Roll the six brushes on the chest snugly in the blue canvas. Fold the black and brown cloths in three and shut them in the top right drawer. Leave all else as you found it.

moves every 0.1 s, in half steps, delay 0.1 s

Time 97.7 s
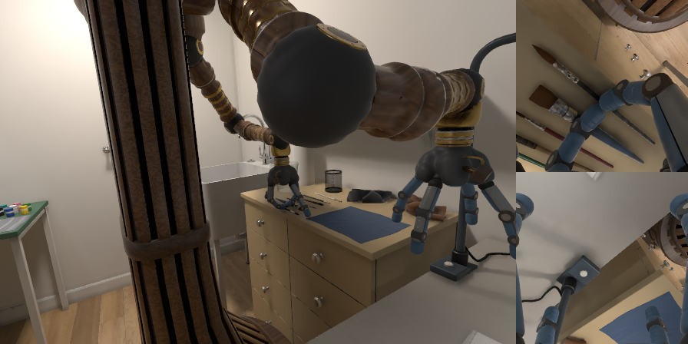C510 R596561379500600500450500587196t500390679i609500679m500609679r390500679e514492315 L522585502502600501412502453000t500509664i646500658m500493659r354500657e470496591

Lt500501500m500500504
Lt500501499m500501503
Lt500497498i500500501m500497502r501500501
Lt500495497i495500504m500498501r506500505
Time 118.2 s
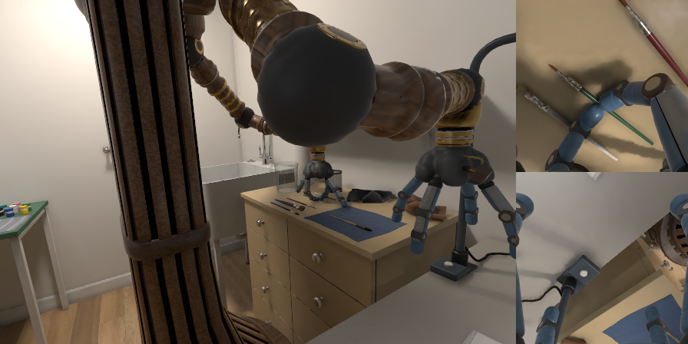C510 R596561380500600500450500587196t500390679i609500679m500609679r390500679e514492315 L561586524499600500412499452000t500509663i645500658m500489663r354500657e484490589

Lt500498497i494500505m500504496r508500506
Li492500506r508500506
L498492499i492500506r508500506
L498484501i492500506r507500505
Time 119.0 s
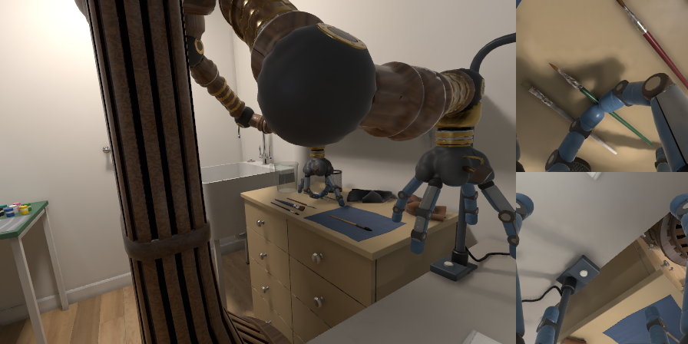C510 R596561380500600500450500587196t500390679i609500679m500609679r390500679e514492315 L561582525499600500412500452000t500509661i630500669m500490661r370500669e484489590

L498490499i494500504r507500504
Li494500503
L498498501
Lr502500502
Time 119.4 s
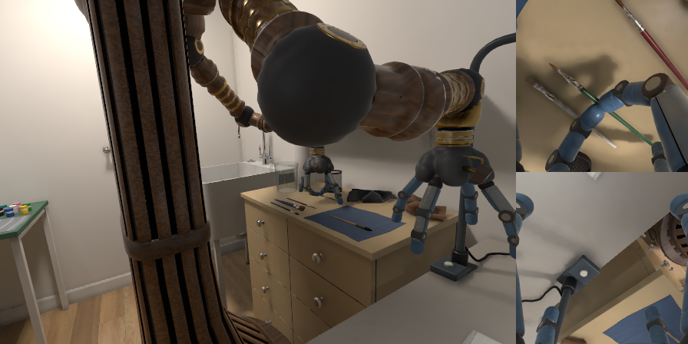C510 R596561380500600500450500587196t500390679i609500679m500609679r390500679e514492315 L561580525499600500412499452000t500509661i622500674m500490661r377500673e484488590

Li501500499r499500499
hold
Li502500499
Li503500498
Lr497500498
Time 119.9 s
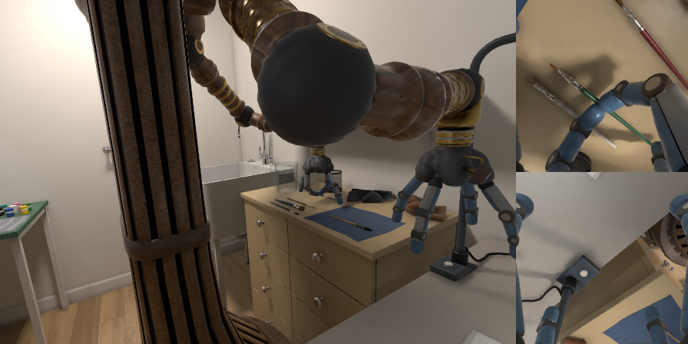C510 R596561380500600500450500587196t500390679i609500679m500609679r390500679e514492315 L561580525499600500412499452000t500509661i624500672m500490661r376500672e484488590

hold
Li503500498r497500498
Li504500498r497500498
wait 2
L500494494i503500498r495500497
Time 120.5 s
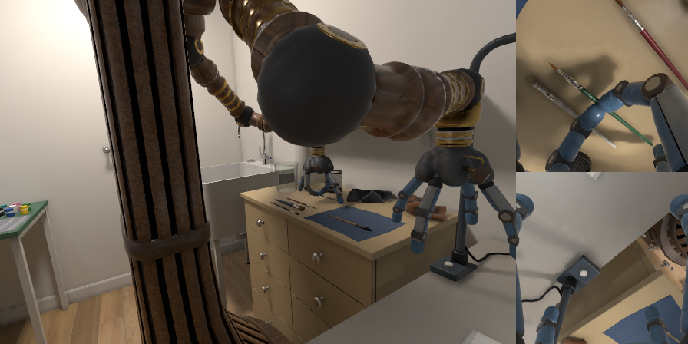C510 R596561380500600500450500587196t500390679i609500679m500609679r390500679e514492315 L561580525499600500412499452000t500509661i628500670m500490661r372500670e484488590

L501488488
L503482482i503500498r496500497
L504480478i503500498r497500497e519494493
L504482472i503500498r497500497e524496490
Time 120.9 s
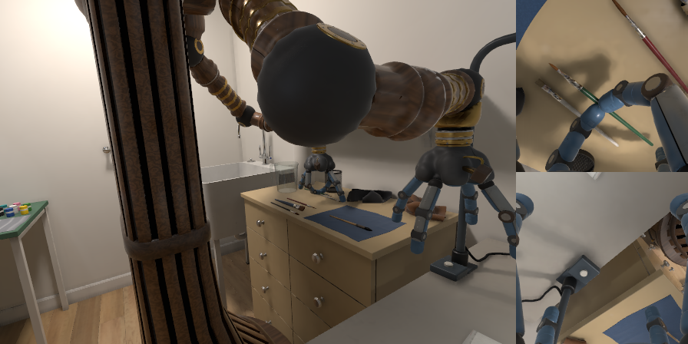C510 R596561380500600500450500587196t500390679i609500679m500609679r390500679e514492315 L563577521499600500412499452000t500509661i631500668m500490661r368500667e486488589

L504486466i503500498r495500497e525500486
L504490457e526504481
L503492453e528506475
L501494448e527508472
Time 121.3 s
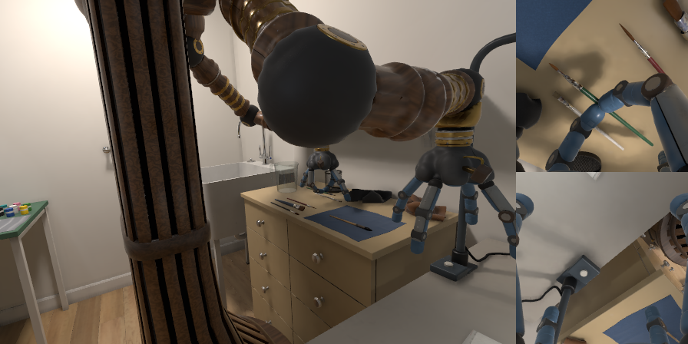C510 R596561380500600500450500587196t500390679i609500679m500609679r390500679e514492315 L564575512499600500412499452000t500508661i633500666m500491661r363500663e492488585

L499496446e527510470
L498496443e527510470
L496496443e528510469
L494496442499502498500
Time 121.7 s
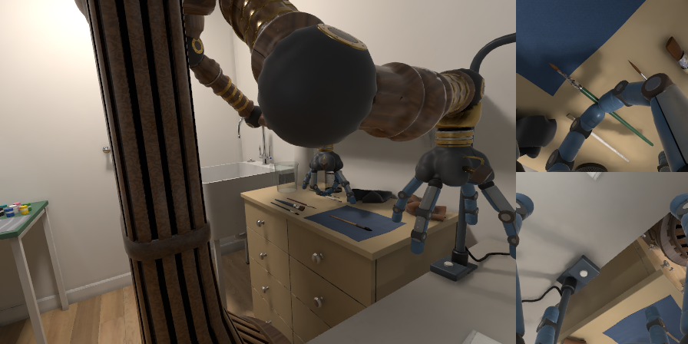C510 R596561380500600500450500587196t500390679i609500679m500609679r390500679e514492315 L564574499499600500412499452000t500508661i633500666m500491661r363500663e498490579

L495496440
L495496440
L496498441
L498498443e535502460
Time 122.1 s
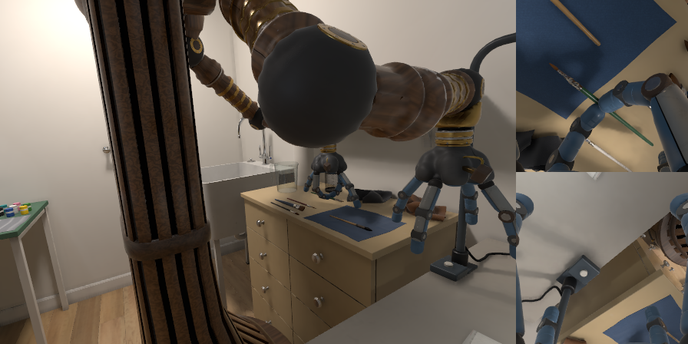C510 R596561380500600500450500587196t500390679i609500679m500609679r390500679e514492315 L564574484500600500412500453000t500508661i633500666m500491661r363500663e503493571

L500498444500502500500
L504500443
L505502441
L507502442
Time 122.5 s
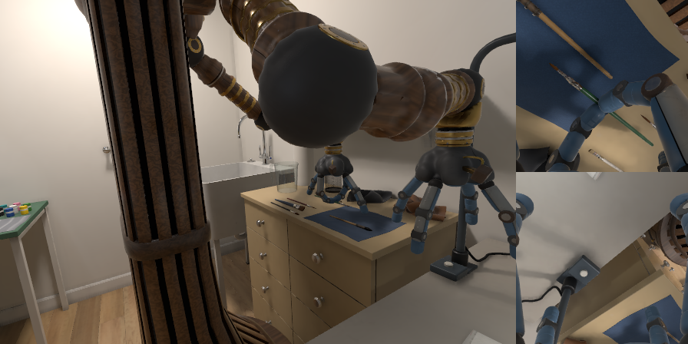C510 R596561380500600500450500587196t500390679i609500679m500609679r390500679e514492315 L565574473499600500412500453000t500508661i633500666m500491661r363500663e510494561

L508504444e529502452
L508506444e529500452
L507508448e524502453
L508510457e521504458
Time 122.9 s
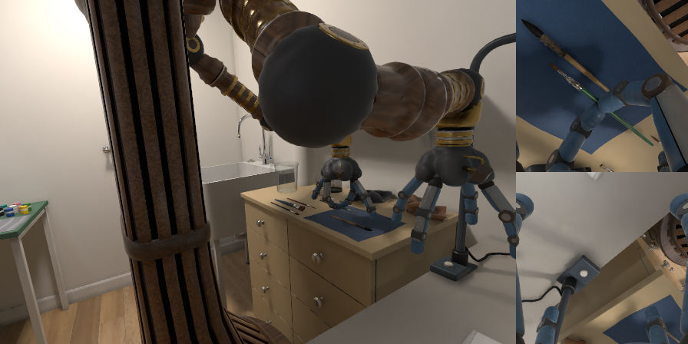C510 R596561379500600500450500587196t500390679i609500679m500609679r390500679e514492315 L567576461499600500412500453000t500508661i633500666m500491661r363500663e516495551

L508510465e516502465
L504512472
L504514478
L503514484
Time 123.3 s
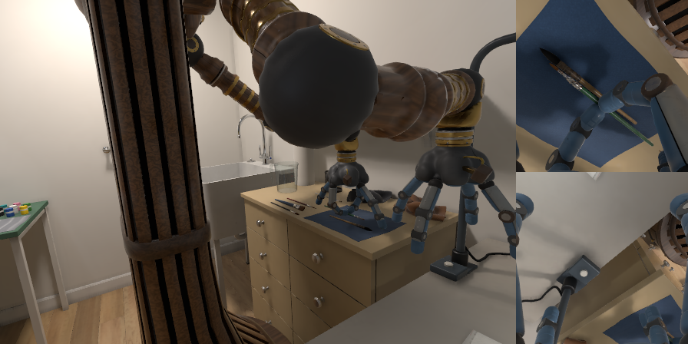C510 R596561380500600500450500587196t500390679i609500679m500609679r390500679e514492315 L569579454499600500412500453000t500508661i633500666m500491661r363500663e519496545

L503512490
L501508496
hold
L498498501
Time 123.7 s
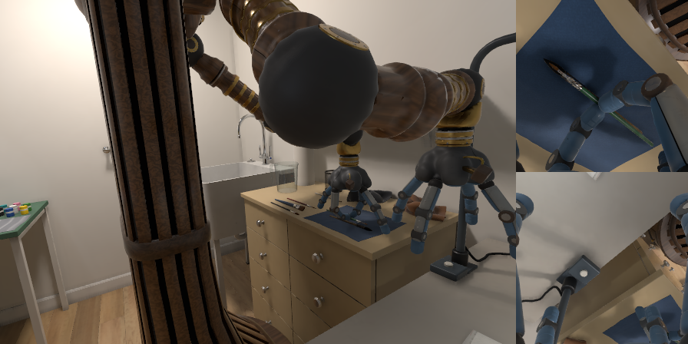C510 R596561380500600500450500587196t500390679i609500679m500609679r390500679e514492315 L570581453500600500412500453000t500508661i633500666m500491661r363500663e519496543

hold
Li502500498r498500498
hold
Li502500498
Li503500497r498500498
Li504500497
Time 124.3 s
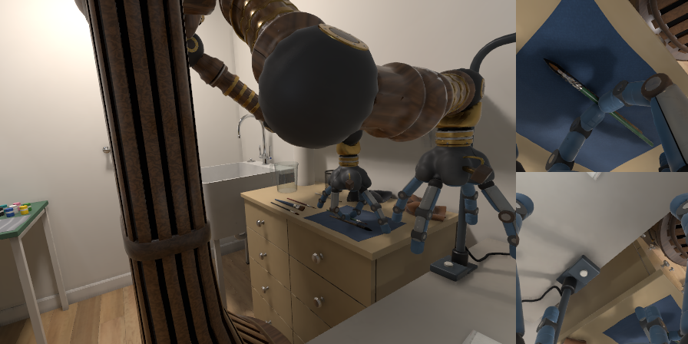C510 R596561380500600500450500587196t500390679i609500679m500609679r390500679e514492315 L570581453500600500412500453000t500508661i636500663m500491661r360500661e519496543

Li504500496
hold
hold
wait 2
L498502501
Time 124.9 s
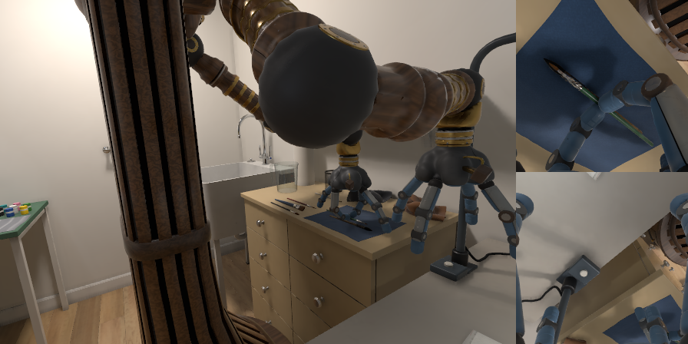C510 R596561380500600500450500587196t500390679i609500679m500609679r390500679e514492315 L570581453500600500412500453000t500508661i637500662m500491661r360500660e519496543

L498504501
L498506501
L498506499
L498506499
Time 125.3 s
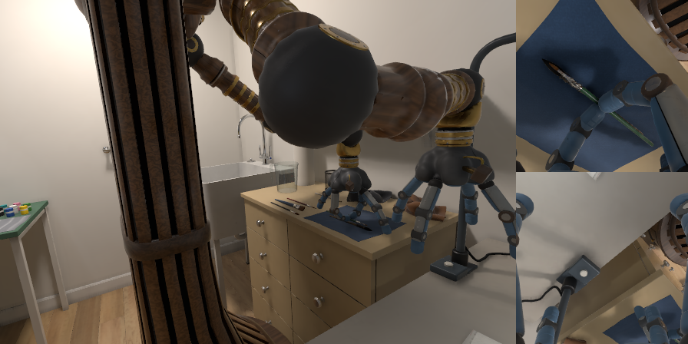C510 R596561380500600500450500587196t500390679i609500679m500609679r390500679e514492315 L570582453500600500412500453000t500508661i637500662m500491661r360500660e518497543

L498504501
hold
hold
hold
Lt500499499i501500499m500501499
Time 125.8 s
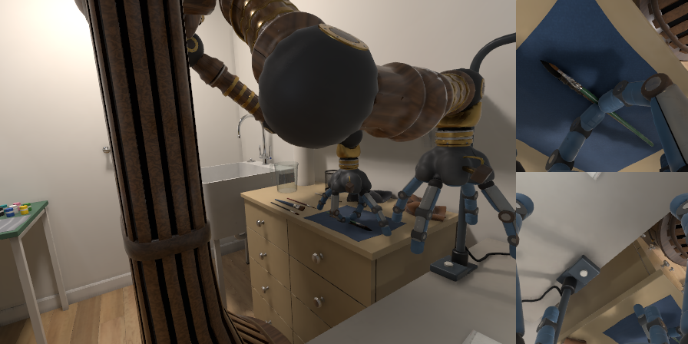C510 R596561380500600500450500587196t500390679i609500679m500609679r390500679e514492315 L570583453500600500412500453000t500508661i637500662m500491661r360500660e518497542

Lt500499500i500499500m500501500
Lt500501500i501500500m500499500
Lt500502500i501500500m500498500
Lt500503500m500497500
Lt500507501i503500498m500493501r497500499
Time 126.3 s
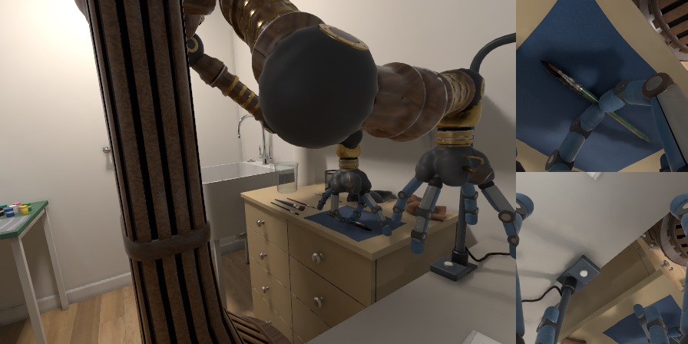C510 R596561380500600500450500587196t500390679i609500679m500609679r390500679e514492315 L570583453500600500412500453003t500511661i638499662m500489661r360500660e518497542

Lt500507501i502500499m500494502r499500500
Li501501500m500495502r499500500
Li505501498r498500499
Lr498500499
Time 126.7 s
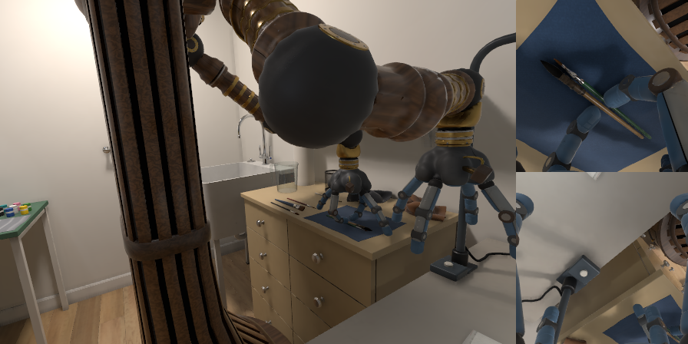C510 R596561380500600500450500587196t500390679i609500679m500609679r390500679e514492315 L570583453500600500412500453014t500517662i644500659m500483662r356500659e518497542

Li504500498r497500498
hold
hold
L498490499t500501500i501500499m500498500
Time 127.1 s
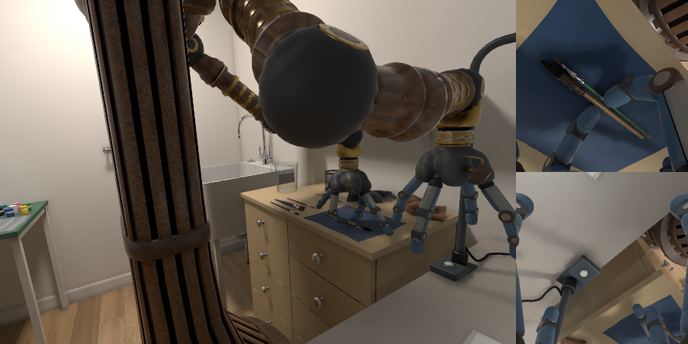C510 R596561380500600500450500587196t500390679i609500679m500609679r390500679e514492315 L570583453500600500412500453015t500517662i645500658m500483663r354500657e518497542

L496482501
L495478503
L496478507
L498480514e505488510
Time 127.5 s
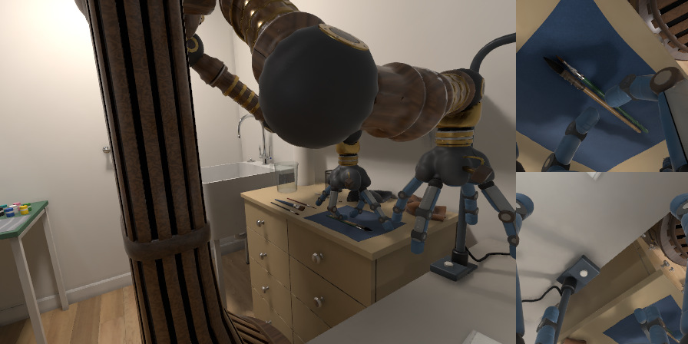C510 R596561380500600500450500587196t500390679i609500679m500609679r390500679e514492315 L570578454500600500412500453017t500518662i646500658m500481663r354500657e518496544

L500484523e503488518
L501488540e494492527
L501490552e487494536
L503490561e484494541
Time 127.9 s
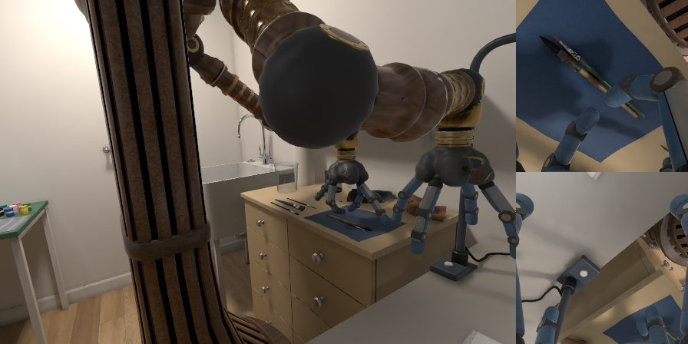C510 R596561380500600500450500587196t500390679i609500679m500609679r390500679e514492315 L570576463500600500412500453017t500518662i646500658m500481663r354500657e517494551

L502494565e484494541
L502498563e482494539
L504498559500502500500e484492535
L502498557e484490535
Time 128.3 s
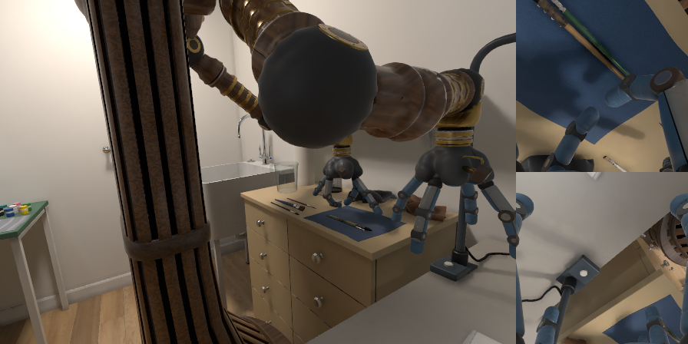C510 R596561380500600500450500587196t500390679i609500679m500609679r390500679e514492315 L571576477500600499411500454018t500518662i646500658m500481663r354500657e512493561

L500498558502502501500
L501500561
L501500561500502500500
L502498559500502500500
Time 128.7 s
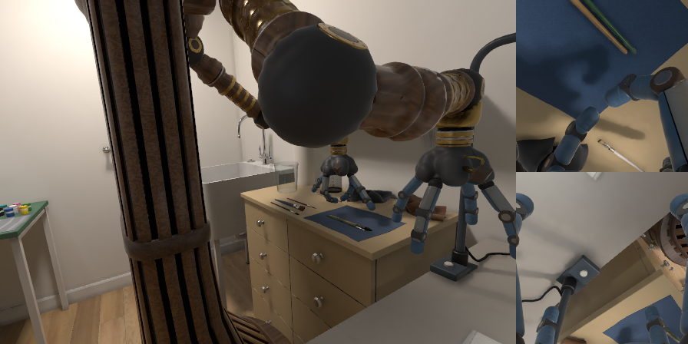C510 R596561380500600500450500587196t500390679i609500679m500609679r390500679e514492315 L572576488500600500411500455018t500518662i646500658m500481663r354500657e506492569

L502498559500502500500e484486533
L502498559500502500500
L502498559500502500500
L500498558
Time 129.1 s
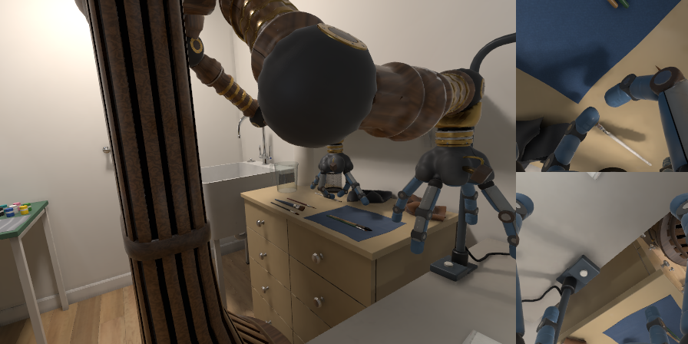C510 R596561380500600500450500587196t500390679i609500679m500609679r390500679e514492315 L573576501500600499410500457018t500518662i646500658m500481663r354500657e501490576

L500498558502502501500
L500498558502504501500e486484525
L502500559e486484527
L505504562e483488524
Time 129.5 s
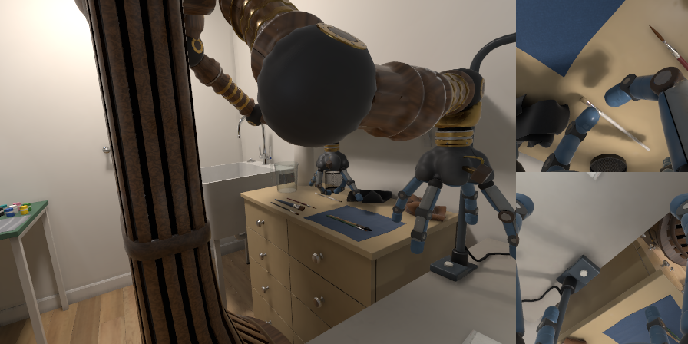C510 R596561380500600500450500587196t500390679i609500679m500609679r390500679e514492315 L573576515500600500409500459018t500518662i646500658m500481663r354500657e497487583

L504506564e481492522
L503510561e482494520
L501516552e483498514
L500518537e490500507
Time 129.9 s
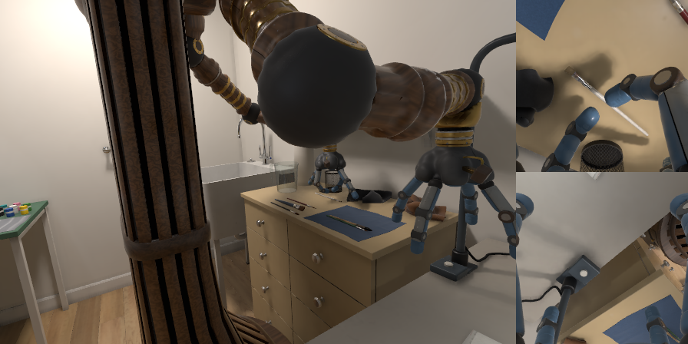C510 R596561380500600500450500587196t500390679i609500679m500609679r390500679e514492315 L574578527500600500409500459018t500518662i646500658m500481663r354500657e492486587

L496520520
L495524509
L496526505
L497522503
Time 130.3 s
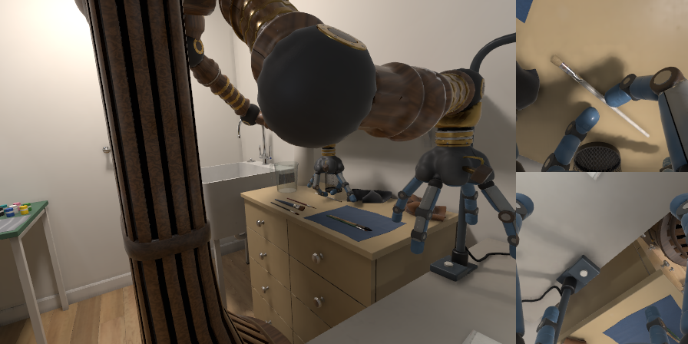C510 R596561379500600500450500587196t500390679i609500679m500609679r390500679e514492315 L574584530500600500409500459018t500518662i646500658m500481663r354500657e491487587

L498516501
L498508499
hold
Lt500501501m500500501
hold
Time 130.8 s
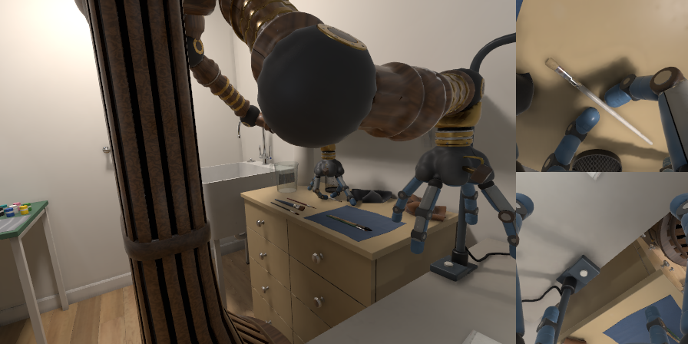C510 R596561380500600500450500587196t500390679i609500679m500609679r390500679e514492315 L574586530500600500409500459017t500518662i646500658m500482662r354500657e491488586

Lt500498501m500502501
Lt500496501m501504501
Lt500495500m500505500
Lt500495500m500505500
L498502501t500495500m500505500
Lt500496500m500504500
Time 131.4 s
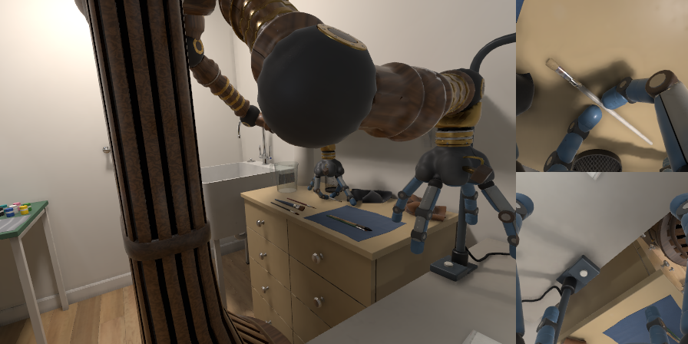C510 R596561380500600500450500587196t500390679i609500679m500609679r390500679e514492315 L574586529500600500409500459003t500511662i646500658m500488662r354500657e491488586

Lt500496501m500504501
Lt500500499m500501499r501500501
Lt500498497i494500505m500504496r506500505
Li492500506r507500506
